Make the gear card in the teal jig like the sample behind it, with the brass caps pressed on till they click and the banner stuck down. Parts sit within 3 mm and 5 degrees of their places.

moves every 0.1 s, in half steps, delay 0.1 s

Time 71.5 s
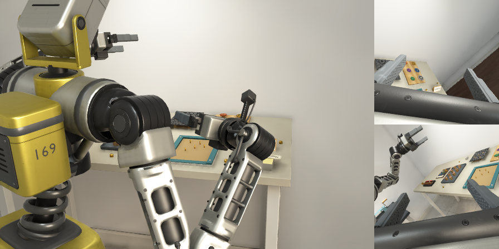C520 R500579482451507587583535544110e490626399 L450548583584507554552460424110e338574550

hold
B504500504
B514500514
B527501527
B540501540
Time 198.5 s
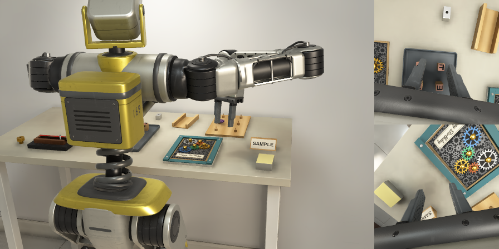C520 R524616569490599490432500573047e576554519 L448620632516591538592500461040e369571595

R484500512496536509500
R484500512496538509500
R481500511495538507500
R481500511498536508500
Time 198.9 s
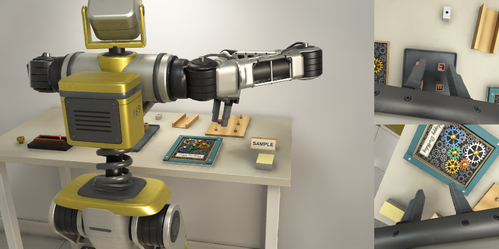C520 R521616571481598491455500589047e576555520 L448620632516591538592500461040e369571595

R481500511498536508500
R483500510498536508500
R481498511499536510500
R483498510499536510500
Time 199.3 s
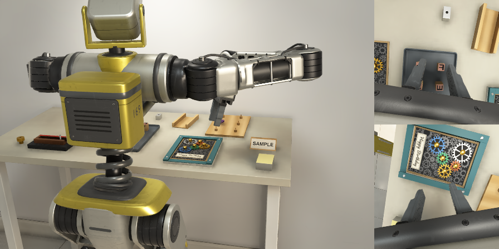C520 R516616574474596495481500598047e576556520 L448620632516591538592500461040e369571595

R483500510501536509500e502498492
R481500511501536509500e502494492
R481504511501538509500
R481514511502538508500
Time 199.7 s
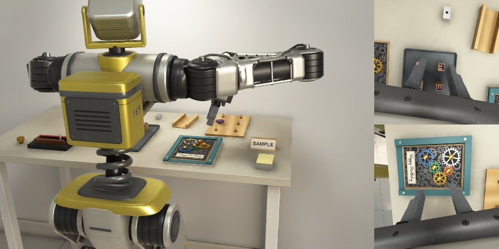C520 R512616576466594503509500600047e576556519 L448620632516591538592500461040e369572595

R482534508503536510500
R483552507503534510500
R486562508502528508500
R489560504502520503500
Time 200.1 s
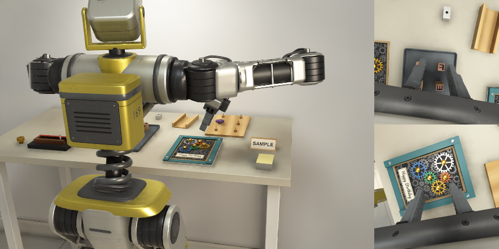C520 R508623578462592514536500593047e577559518 L448620632516591538592500461040e369572595

R494544501501512502500
R500524500
R503510501
hold
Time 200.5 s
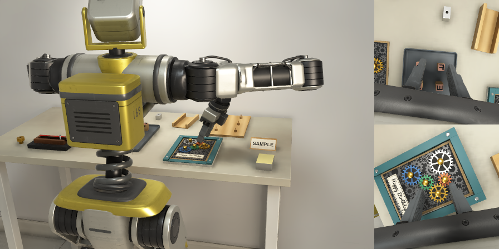C520 R507633579462591519545501589047e576563519 L448620632516591538592500461040e369572595

R500500500
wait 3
R499502498
R499508498
R499516498
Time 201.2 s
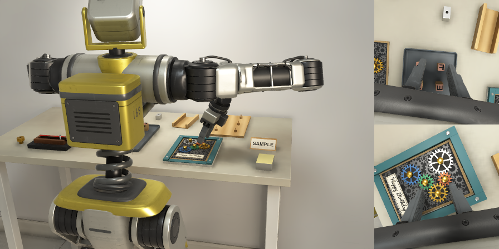C520 R507634578462591519545500589047e576564519 L448620632516591538592500461040e369572595

R499522498
R499524498
R500518500
R500510500
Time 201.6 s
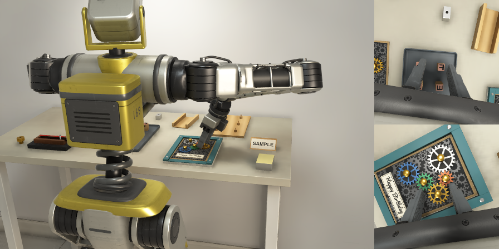C520 R507638578462591519545500589047e576565519 L448620632516591538592500461040e369572595

R500504500
hold
R500500500502500499491
hold
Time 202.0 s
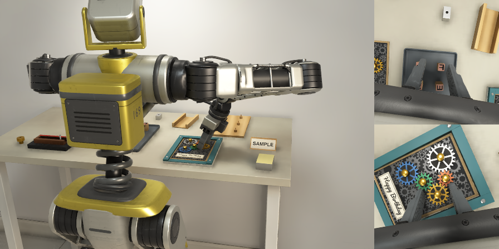C520 R507639578462591519545500589044e576566520 L448620632516591538592500461040e369572595

hold
hold
R500500500498500501496
R500500500500504500500
R501500502500508500500
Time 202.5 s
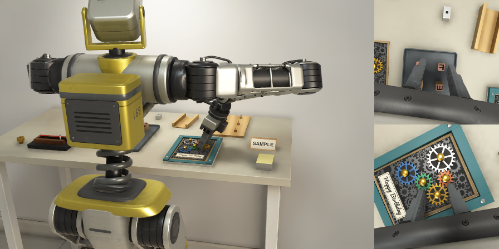C520 R507639578462591519545500589041e576566519 L448620632516591538592500461040e369572595

R500500500500510500500
R500500500500508500500
hold
hold
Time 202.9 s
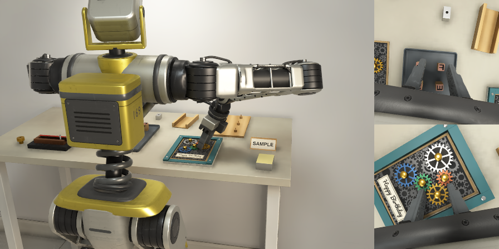C520 R507639578464591521551500586041e576566519 L448620632516591538592500461040e369572595

hold
R500500500500500500510
R500500500500500500505
hold
hold
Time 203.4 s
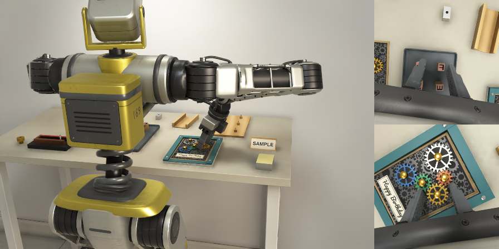C520 R507639578464591521551500586046e576566519 L448620632516591538592500461040e369572595

R500496500
R500490500
R505474504
R510454508e506476490
R528440516e508468482
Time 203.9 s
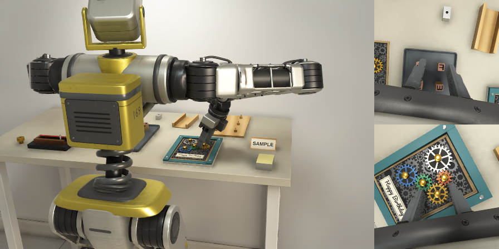C520 R507636579464591521551500586046e576565518 L448620632516591538592500461040e369572595

R556436525
R577438524500500500514
R585442515
R572456504
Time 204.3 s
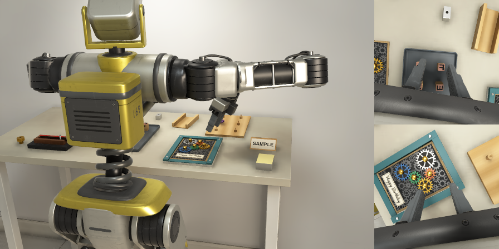C520 R518623583464591522551500586059e578559512 L448620632516591538592500461040e369572595

R544476500
R520492498
hold
hold
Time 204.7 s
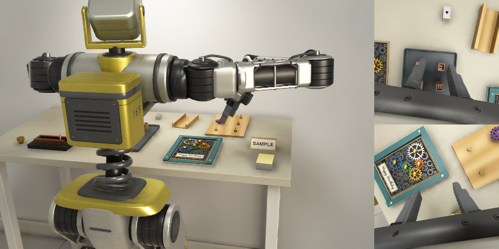C520 R529616584463591522551500586060e579558507 L448620632516591538592500461040e369572595

hold
hold
hold
hold
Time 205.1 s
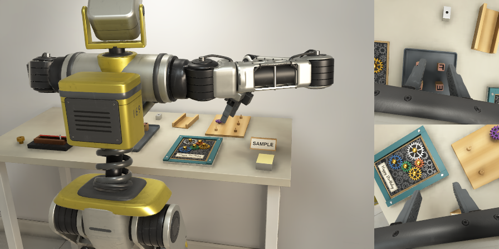C520 R529616583464591522551500586060e579558506 L448620632516591538592500461040e369572595

hold
hold
hold
hold
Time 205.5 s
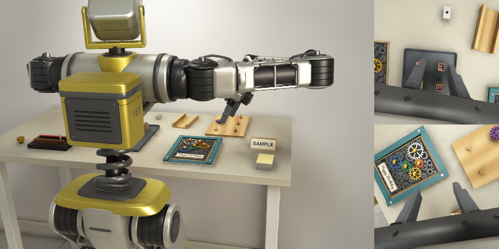C520 R529616583464591522551500586060e579558506 L448620632516591538592500461040e369572595

done
